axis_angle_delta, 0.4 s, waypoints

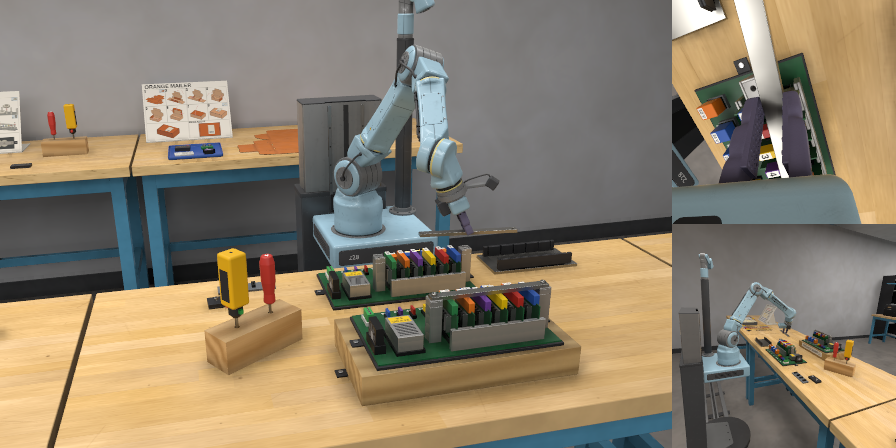R 566 125 159, 6 41 -91, 99 -14 0, 17. Base. Camera 1901 -507 686, -92 22 -33, 24 97 -2

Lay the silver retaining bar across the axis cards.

position: -2.6 -8.6 -1.3; rotation: -0.01 0.07 1.00 6.2; gripper: 0.0
